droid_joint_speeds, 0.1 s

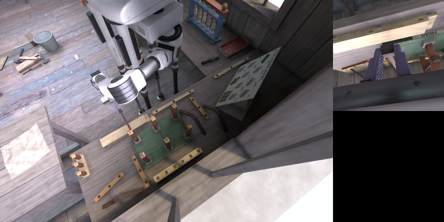R joints 67 108 116 121 91 96 8, 169 -377 120, 60 -10 -79, 19 98 2, 21. Torso joints 666. Base. Camera 713 -411 956, -35 26 -90, 68 73 -6

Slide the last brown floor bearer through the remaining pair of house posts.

[-0.06, 0.00, 0.03, 0.02, 0.05, -0.03, 0.04, 1.00, 0.000, 0.000, 0.000, 0.00]
